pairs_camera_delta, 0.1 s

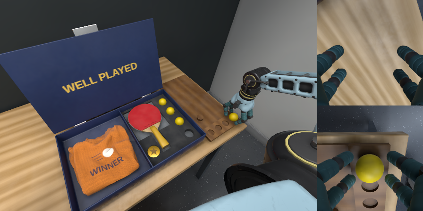R 346 49 711, 0 66 75, 53 64 -56, 42, tips 19 -29 131, 19 30 131, -19 29 131, -19 -29 130. L -424 222 352, 0 66 75, 3 75 -66, 69, tips 19 43 131, 19 -42 131, -19 -43 131, -19 43 131. Base. Head -32 49. Camera 1403, 0 -66 -75

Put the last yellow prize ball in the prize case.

R: position x=+0 y=+0 z=+0 grip=-8 thumb thumb_x=+0 thumb_y=+4 thumb_z=+0 index index_x=+0 index_y=-4 index_z=+0 middle middle_x=+0 middle_y=-5 middle_z=+0 ring ring_x=+0 ring_y=+4 ring_z=+0 | L: position x=+0 y=+0 z=+0 grip=+1 thumb thumb_x=+0 thumb_y=+0 thumb_z=+0 index index_x=+0 index_y=+0 index_z=+0 middle middle_x=+0 middle_y=+0 middle_z=+0 ring ring_x=+0 ring_y=+0 ring_z=+0 | base forward=+0 left=+0 turn_left=+0.0 | head pan=+0.2 tilt=+0.0
